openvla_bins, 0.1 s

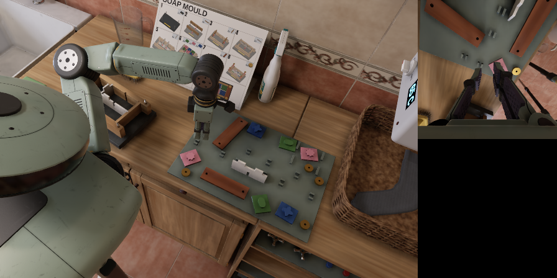R -21 -27 978, -8 56 82, -8 82 -57, 24. Base. Camera 911, 7 -56 -82

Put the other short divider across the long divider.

146 138 123 127 136 140 51 128 128 128
